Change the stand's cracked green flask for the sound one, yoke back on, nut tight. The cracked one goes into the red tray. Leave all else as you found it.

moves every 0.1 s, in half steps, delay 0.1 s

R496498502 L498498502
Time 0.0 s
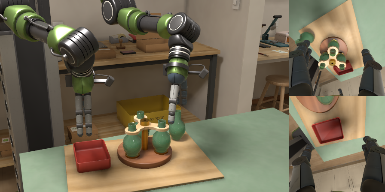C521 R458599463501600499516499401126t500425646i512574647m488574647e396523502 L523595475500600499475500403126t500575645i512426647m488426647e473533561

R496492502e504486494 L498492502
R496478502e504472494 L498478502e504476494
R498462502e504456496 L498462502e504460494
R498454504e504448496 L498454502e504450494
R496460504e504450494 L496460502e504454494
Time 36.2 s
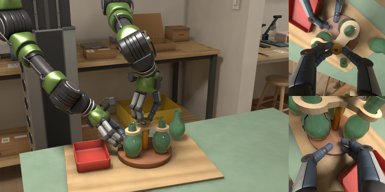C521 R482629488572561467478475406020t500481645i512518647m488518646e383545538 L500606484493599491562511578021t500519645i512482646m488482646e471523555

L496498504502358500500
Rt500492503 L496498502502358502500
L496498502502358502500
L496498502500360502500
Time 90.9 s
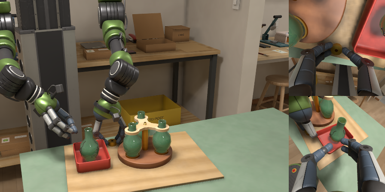C521 R442616479570562466477474406020t500481645i512518647m488518647e363549556 L471634498510599504409510460025t500521645i512481647m488479647e464540580

L498498504m500506498
L498494502t500492497i500506498m500507498
L500484502t500492498
L500474502
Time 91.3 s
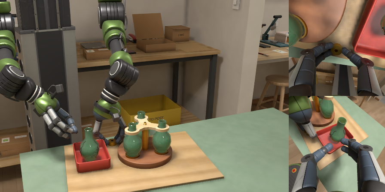C521 R442616480570562466477474406020t500481645i512518647m488518647e363549556 L471634498510599504409510460021t500519644i512483646m488481646e464541580

L500460502t500493498
L500450502
L500438502
L500436502
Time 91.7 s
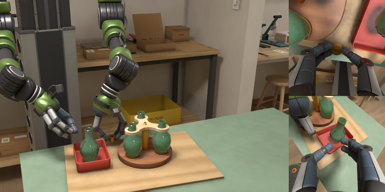C521 R442616480570562466477474406020t500481645i512518647m488518647e363549556 L471628498510599504409510460020t500519644i512483646m488481646e463542583

L500452502
L500472502
hold
hold
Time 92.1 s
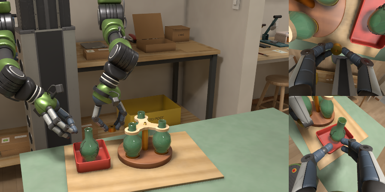C521 R442616480570562466477474406020t500481645i512518647m488518647e363549556 L471620498510599504409510460020t500519644i512483646m488481646e462543585

hold
L504474500500486500500
R500494502 L508450496500472500500
R508470506 L512428494500460500500
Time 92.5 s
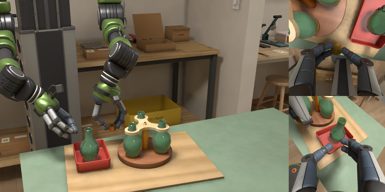C521 R442616479570562466477474406020t500481645i512518647m488518647e363549556 L472617498509599505412510454020t500519644i512483646m488481646e462543586

R520444511 L514422495500456500500
R547428520 L518426493500454502500
R573428529 L524436489500452502500
R601446538 L535448483500452500500
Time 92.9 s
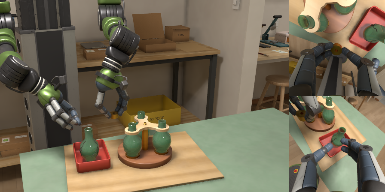C521 R446608481570562465477474406020t500481645i512518647m488518647e362549557 L474606497508599507424510436020t500519644i512483646m488481646e462544588

R616472545 L545458478500452500500
R618510545 L553468474500454500500
R610544542 L557478472500454500500
R585576533 L559486470500456500500
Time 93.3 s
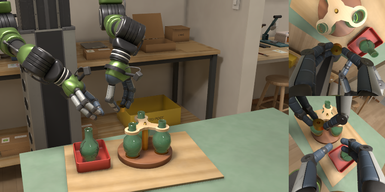C521 R467606489570562465477474406020t500481645i512518647m488518647e366548553 L483599492505600509447510416020t500519644i512483646m488481646e464542585

R557596526 L561492470500458498500
R533594517 L561494468500460498500
R518578511 L561498468500460498500
R508550506 L557498470500462500500
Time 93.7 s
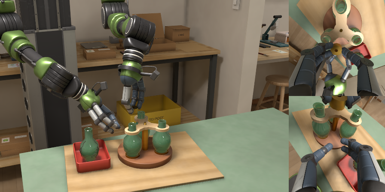C521 R475619492570562465477474406020t500481645i512518647m488518647e371548549 L492599488503599510465511407020t500519644i512483646m488481646e467541581

L551498474500466500500
R500508502 L537498483
R500502502 L520498491498488498500
L506498498
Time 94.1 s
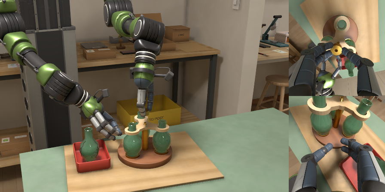C521 R476624492570562465477474406020t500481645i512518647m488518647e373547547 L500599483501599511482511402020t500519644i512483646m488481646e471538576

hold
hold
hold
hold
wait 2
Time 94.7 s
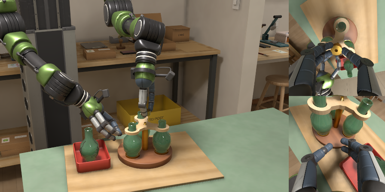C521 R476624492570562466477474406020t500481645i512518647m488518647e374547546 L500599483502599510483510402020t500519644i512483646m488481646e471537576

R512508492 L498512502500498500500
R527516485 L498524504
R533520481 L498530504
R529520485 L498526502
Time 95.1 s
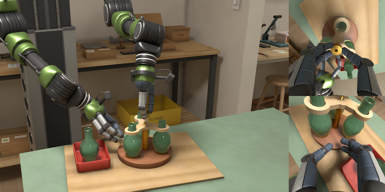C521 R478626491571562466477474406020t500481645i512518647m488518647e376547545 L500601483502599510484510402020t500519644i512483646m488481646e471537576

R518518491 L498520502
R510516498500498498500 L498514502
R504514500 L498512502
R500512502 L498510502
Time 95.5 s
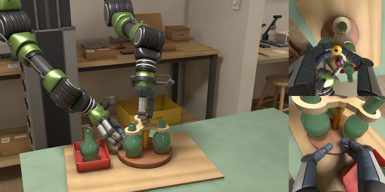C521 R482629489571562466477474406020t500481645i512518647m488518647e381545540 L500605483502599510484510402020t500519644i512483646m488481646e471537575

R498510500
R498510500
Rt500498501
Rt500497501
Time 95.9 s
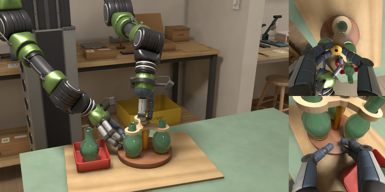C521 R482629489572561466477475406018t500483644i512518647m488518647e383545539 L500606483502599510484510402020t500520644i512483646m488482646e471537575

Rt500497502
Rt500496502
L498500502500524502500t500489496i500508498m500508498
L496500502500568500500t500488496
Rt500495502 L496500504500608500500
L494500504500632500500m500508497
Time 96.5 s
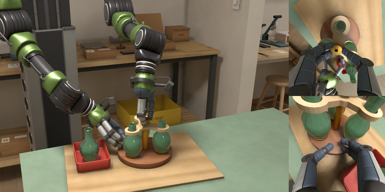C521 R482629489572561467477475406018t500483645i512518647m488518647e383545539 L500606483503599510472510405020t500519644i512483646m488482646e472536574

Rt500494502 L496500504500640502500
L496500506500644502500
L496500506500644502500
L498498506500644502500
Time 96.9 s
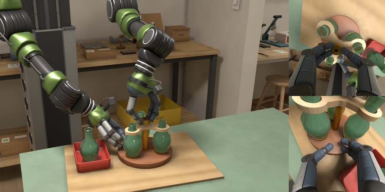C521 R482629489572561467477475406019t500482645i512518647m488518647e383545539 L499606484510599505414511450020t500519644i512483646m488482646e476532567

Rt500494503 L498498506500644502500
L500498506502644502500
Rt500493503 L500500506502644502500
L500498506502644502500
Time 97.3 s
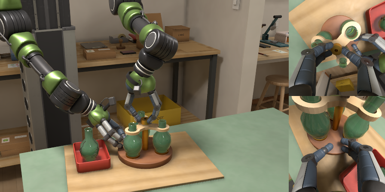C521 R482629489572561467477475406019t500482645i512518647m488518647e383545539 L499606484511599496405511529020t500519644i512483646m488482646e479523557

Rt500493502 L502498506500644502500
L502498504500644500500
L504498504500644500500i500509497
L504498504500644500500
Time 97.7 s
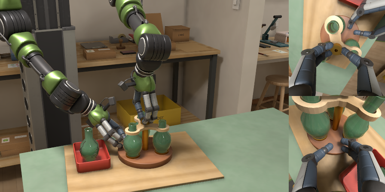C521 R482629489572561466477475406019t500482646i512518647m488518647e383545539 L500606484503599489465511593020t500519644i512483646m488482646e477516549

Rt500492502 L504500502502644500500
L504500500500644498500
L504498500500644498500
L502498500500644498500
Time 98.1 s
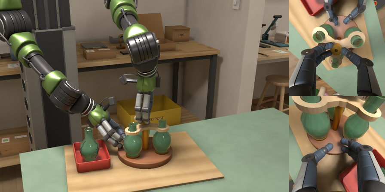C521 R482629489572561466477475406019t500482646i512518647m488518647e383545539 L500606484495599490534511593020t500519644i512483646m488482646e474519552

L502498498500644498500
Rt500491502 L502500498500644498500
L500500498498644498500
L500500498498644498500
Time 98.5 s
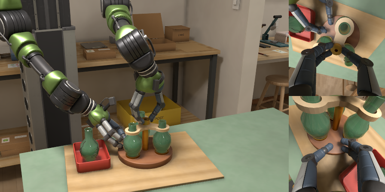C521 R482629488572561466477475406019t500482645i512518647m488518647e383545539 L500606484489599496591512539020t500519644i512483646m488482646e469528561

L498500498498644500500
L496500500498644500500
L498500500496618500500
L498498500496576500500
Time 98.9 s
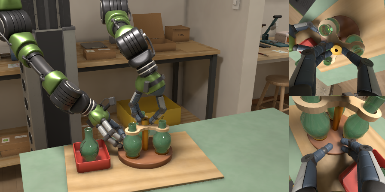C521 R482629488572561466477475406020t500481645i512518647m488518647e383545539 L500606484490599506591512460020t500519644i512483646m488482646e468535570

hold
hold
hold
hold
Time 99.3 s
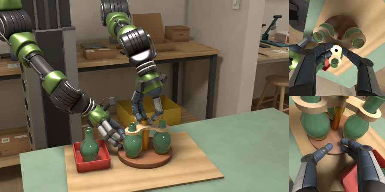C521 R482629488572561466477475406020t500481645i512518647m488518647e383545539 L500606484492599507573510433020t500519644i512483646m488482646e467537574

L498496502t500491497i500507498m500506499
L498494502500498500500t500497499i500502499m500502499
L498488502500486500500t500501500i500499500m500499500
L498484502500468500500
L500484502500434502500t500501500i500498500m500498500
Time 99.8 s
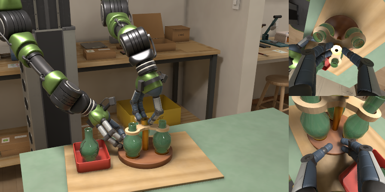C521 R482629488572561466477475406020t500481645i512518647m488518647e383545539 L500606484492599507574511434022t500521645i512483646m488481646e467537574

L500492504500400502500t500502500i500497500m500497500
L500498504502376500500t500503500i500496500m500497500
L502500504502366498500
L502498504502364498500t500501499
